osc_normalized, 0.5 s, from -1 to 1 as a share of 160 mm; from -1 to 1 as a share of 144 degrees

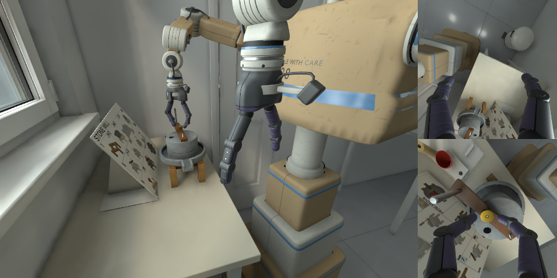R 370 -318 208, 1 1 -100, -58 82 0, 38, tips 0 -28 146, 0 27 146. L 369 159 297, 0 0 -100, 95 30 0, 126, tips 0 73 146, 0 -72 147. Base. Camera 560 390 469, -37 -83 -42, -91 42 -3

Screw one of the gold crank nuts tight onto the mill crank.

[0.003, 0.001, -0.002, -0.001, 0.001, 0.414, 0.40, 0.000, 0.000, 0.000, 0.000, 0.000, 0.000, 0.000, 0.000, 0.000, 0.000, 0.000, 0.000, -1.00, 0.000, 0.000, 0.000, 0.000, 0.000, 0.000, 0.000, 0.000, 0.000]
